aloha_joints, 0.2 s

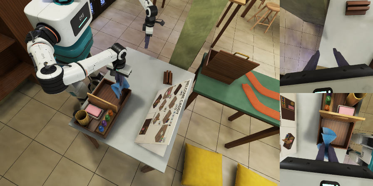R joints 110 46 -109 111 -79 81 -19, 426 -195 179, 0 0 -100, -99 16 0, 13. L joints 103 44 -108 93 99 -81 59, 500 240 149, 0 0 -100, 22 -98 0, 60. Torso joints 383. Base. Camera 599 -685 935, -4 52 -86, 96 24 10
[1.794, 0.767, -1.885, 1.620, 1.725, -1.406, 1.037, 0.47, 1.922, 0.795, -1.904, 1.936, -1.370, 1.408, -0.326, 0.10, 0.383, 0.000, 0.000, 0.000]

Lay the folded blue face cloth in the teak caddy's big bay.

[1.793, 0.767, -1.885, 1.619, 1.725, -1.405, 1.036, 0.47, 1.903, 0.877, -1.975, 1.988, -1.436, 1.358, -0.348, 0.06, 0.383, 0.000, 0.000, 0.000]
